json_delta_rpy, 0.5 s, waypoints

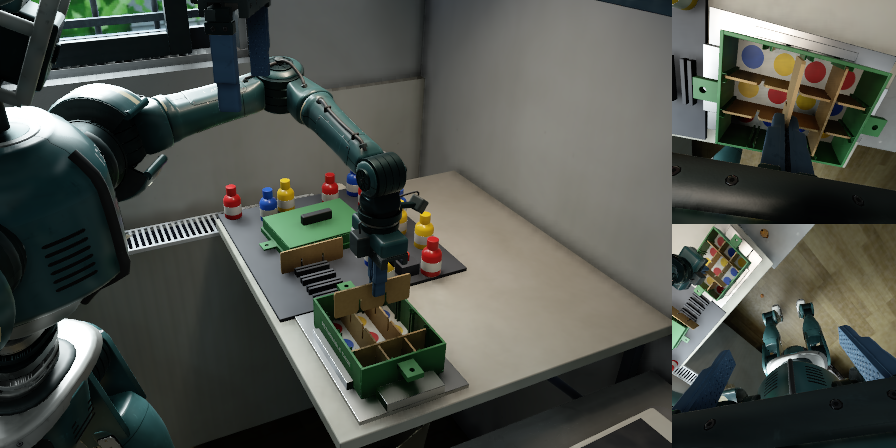R 351 -25 1410, 0 0 -100, 0 -100 0, 110. L 478 221 987, -1 1 -100, 52 -85 -1, 2. Base. Camera 529 -637 1597, -12 86 -49, 99 13 -1

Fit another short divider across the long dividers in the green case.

{"right": {"position": {"x": -0.2, "y": 0.2, "z": 0.0}}, "left": {"position": {"x": 8.1, "y": -11.8, "z": -7.9}, "rotation": {"roll": -0.1, "pitch": -0.3, "yaw": 0.1}, "grip": 0.00}, "base": {"forward": -0.2, "left": -0.1, "turn_left": 0.0}}
